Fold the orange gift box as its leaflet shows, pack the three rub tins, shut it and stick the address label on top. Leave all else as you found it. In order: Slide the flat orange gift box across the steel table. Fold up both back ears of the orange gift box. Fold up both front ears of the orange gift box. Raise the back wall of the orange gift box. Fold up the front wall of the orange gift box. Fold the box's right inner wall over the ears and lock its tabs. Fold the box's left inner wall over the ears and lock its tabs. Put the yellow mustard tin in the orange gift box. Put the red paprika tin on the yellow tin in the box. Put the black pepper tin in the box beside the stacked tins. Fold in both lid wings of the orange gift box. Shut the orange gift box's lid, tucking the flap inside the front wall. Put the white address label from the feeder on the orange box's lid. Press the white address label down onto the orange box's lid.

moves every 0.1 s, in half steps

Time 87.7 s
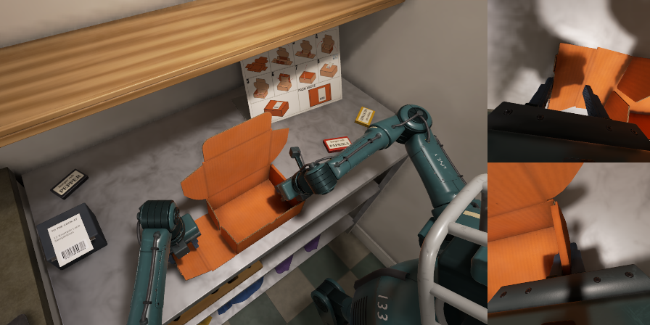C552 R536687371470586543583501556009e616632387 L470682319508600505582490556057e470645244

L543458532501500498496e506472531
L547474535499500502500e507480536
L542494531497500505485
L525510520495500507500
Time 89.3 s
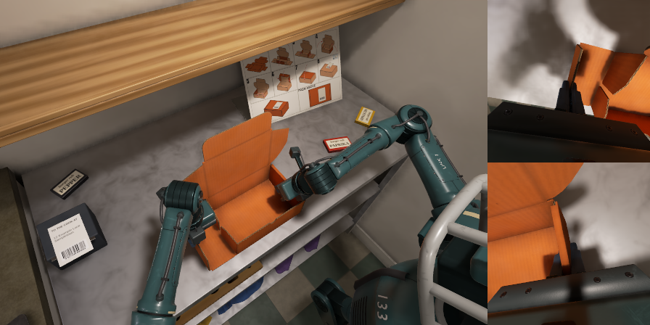C552 R536687371470586543583501556009e616632387 L476678324500600500582500557002e471641251

L512454511e506464512
L520448516e510452517
L530446523e514448522
L540452530e518450527
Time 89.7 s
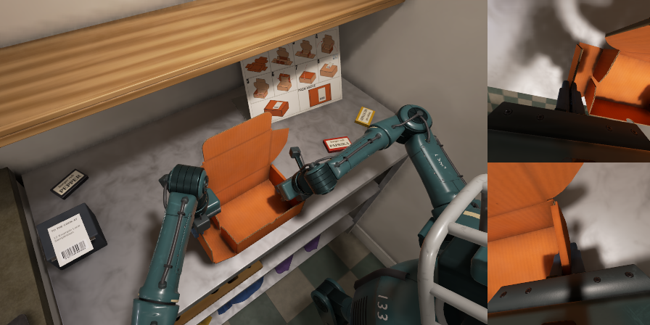C552 R536687371470586543583501556009e616632387 L480667326500600499582501557002e473632255

L544462535
L545474536
L543484532502500497510
L530494523502500497509
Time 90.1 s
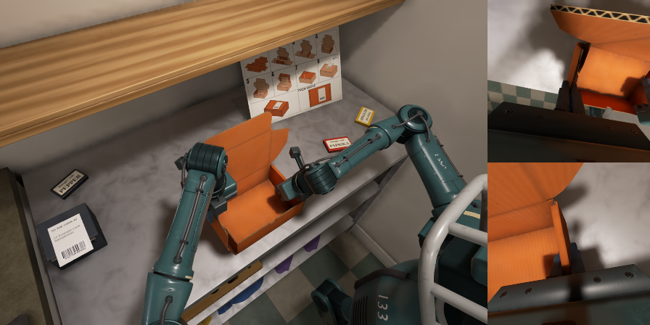C552 R536687371470586543583501556009e616632387 L489660332500600499582501557007e477626262

L511496512501500498516
L491490499503500499500e501484491
L478480490504500501519e500472476
L453472477508500506500e494478457
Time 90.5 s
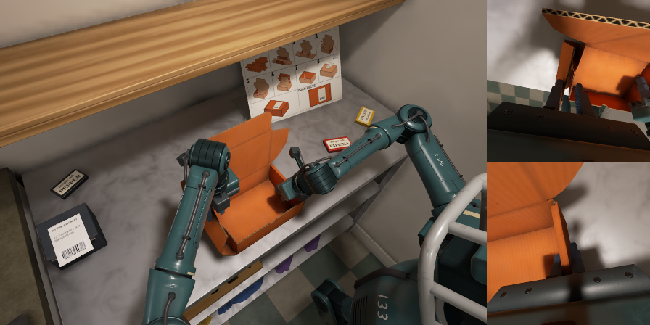C552 R536687371470586543583501556009e616632387 L490659333500600500582500557024e478623261

L431472467513500509500e487490442
L414490460516500511500
L406512460520500514500
L417538465520500514500
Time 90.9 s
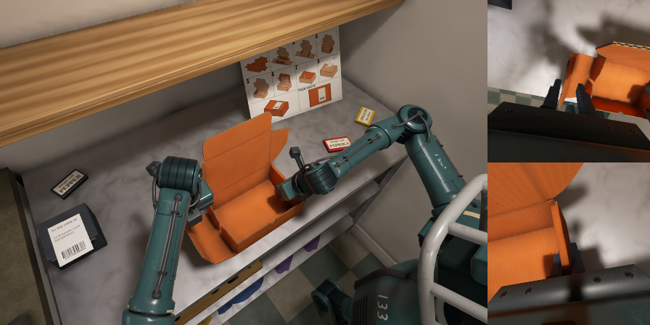C552 R536687371470586543583501556009e616632387 L472655325492599513582500557030e474624246

L438556474516500511500
L461558485512500508500
L479546495507500505500
L493526500503500502500
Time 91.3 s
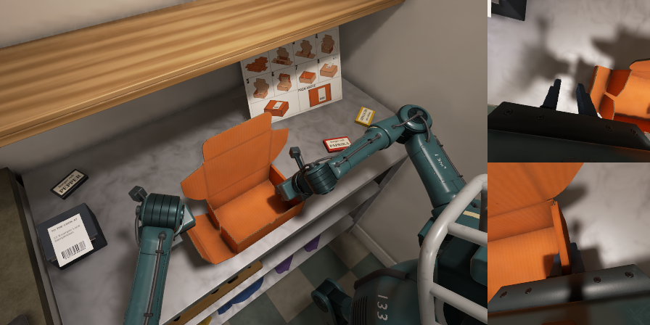C552 R536687371470586543583501556009e616632387 L463665321486597522582499557030e471632236

hold
hold
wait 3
L498502503
hold
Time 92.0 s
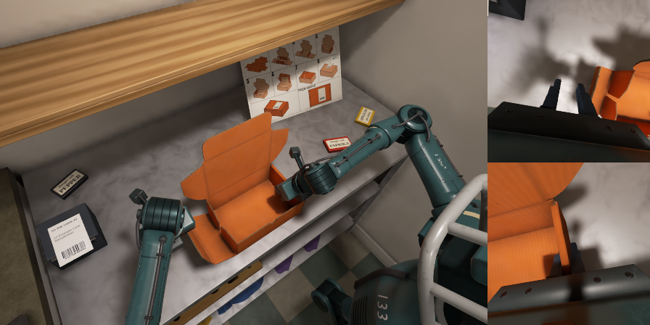C552 R536687371470586543583501556009e616632387 L462667321485596523582499557030e471632236

hold
hold
L509504508
L520506516e502490511
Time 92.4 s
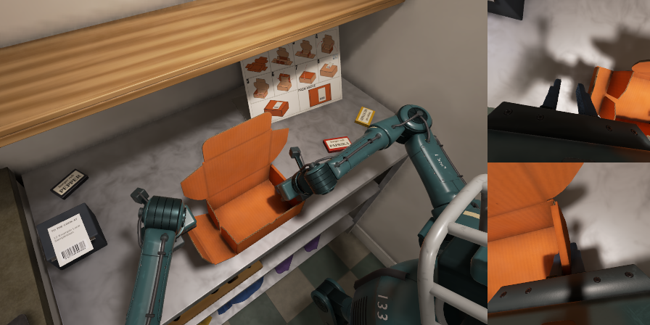C552 R536687371470586543583501556009e616632387 L464668322485596523582499557030e471632236

L538508526499500502500
L548504533499500502510
L554494538
L551486538502500501522
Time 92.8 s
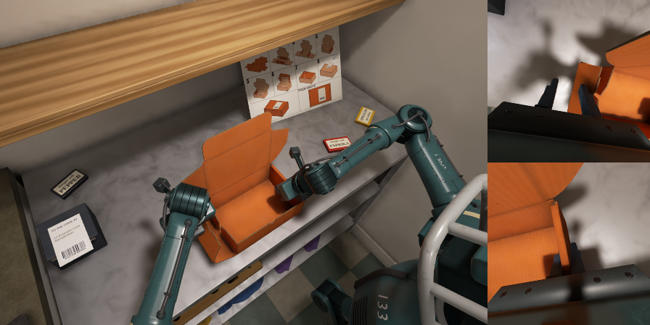C552 R536687371470586543583501556009e616632387 L474667329484596522582500557044e472630243

L551484538503500502500
L548488536505500503519
L545496534508502506500
L540506530512502508515
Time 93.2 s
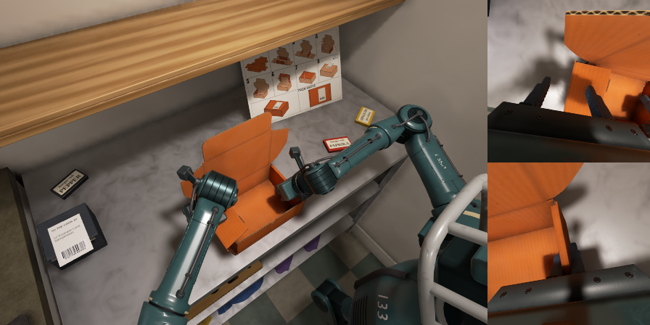C552 R536687371470586543583501556009e616632387 L484665336481594527582501557072e473627250

L536520525514500507500e503496509
L530530520514500507495e499504504
L521538515513500509500e498512503
L515544513510502507483
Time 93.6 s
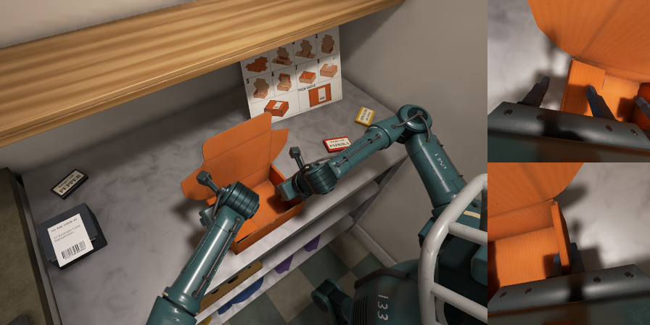C552 R536687371470586543583501556009e616632387 L490670340475590536582500557071e473628252

L510548510505502503500
L507546507502500501484
L505546503
L502544501500500500487
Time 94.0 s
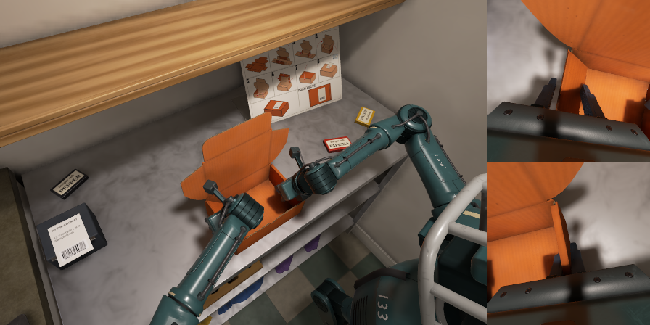C552 R536687371470586543583501556009e616632387 L492680341473588539582500557042e473632253

L499536502
L499526502499500502496
L496516499499500502500
L492508497501500503488
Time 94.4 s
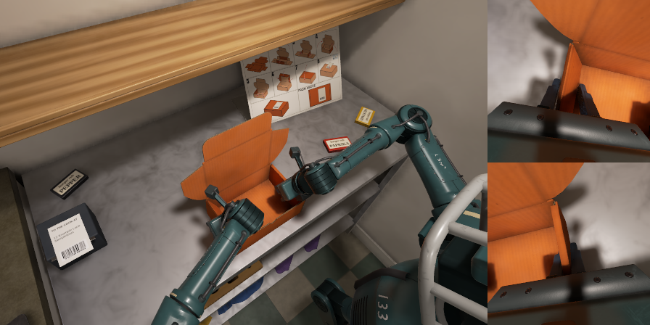C552 R536687371470586542583501556009e616632387 L492684341473588540583500556032e472635253

L491502496503500502500
L489496495507500505490
L489492495505500506500
L492492497504500505496
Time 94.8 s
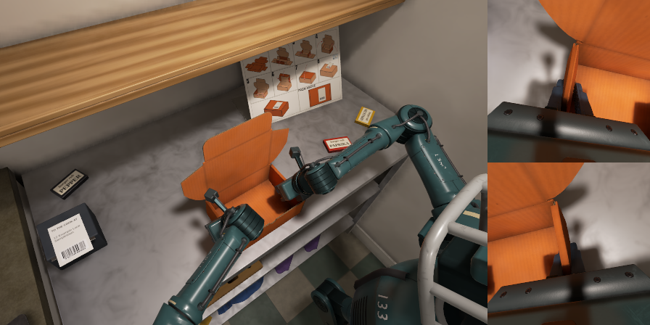C552 R536687371469585542582502557009e616632387 L491684340471585543583500556020e472636251

L491494499
hold
L493496500501498503490
L493496500501498503490
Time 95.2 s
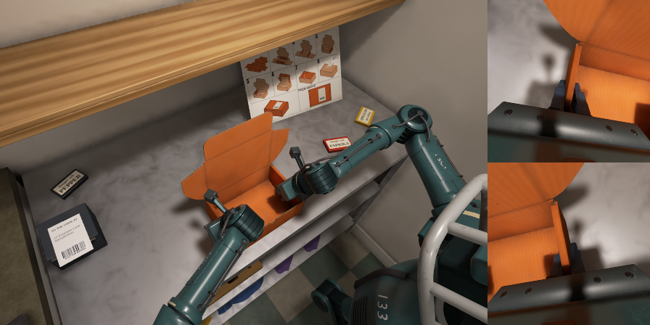C552 R536687371469585542582502557009e616632387 L491683340470585543582500557014e472635250

L497496501500500500493
L499496502500500500494
L499498502500500500495
L501498503500500500495
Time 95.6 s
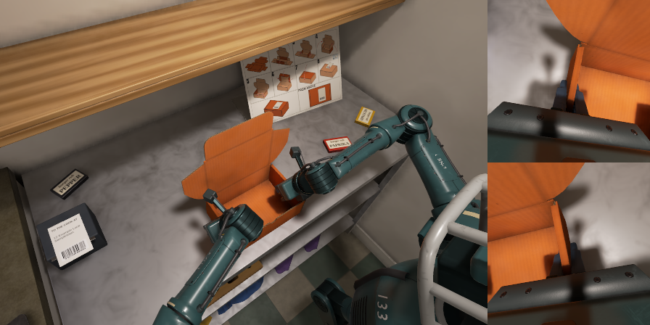C552 R536687371469585542582502556009e616632387 L490683340470585543582500557009e472635250

L501498503500500500495
hold
hold
hold
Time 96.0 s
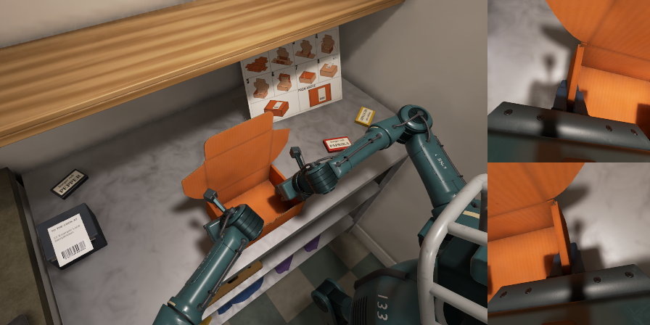C552 R536687371469585542583502556009e616632387 L490683340469585543582501557008e472635250

hold
hold
hold
L500504500
